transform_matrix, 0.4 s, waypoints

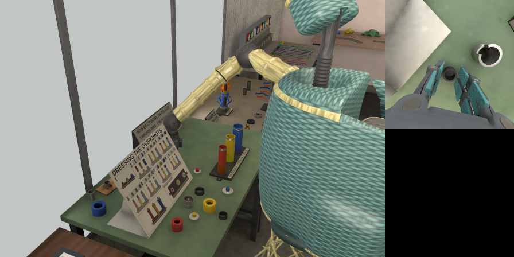R 766 -170 30, 0 -1 -100, 65 -76 1, 35. Base. Camera -237 1031 1064, 52 -71 -47, -81 -59 0
matrix: 0.761 0.649 -0.001 0.766 0.649 -0.761 -0.008 -0.170 -0.006 0.006 -1.000 0.030; gripper: 0.035
base: 0.000 0.000 0.000

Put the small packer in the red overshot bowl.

matrix: 0.761 0.649 0.000 0.765 0.649 -0.761 -0.008 -0.170 -0.005 0.006 -1.000 0.030; gripper: 0.022
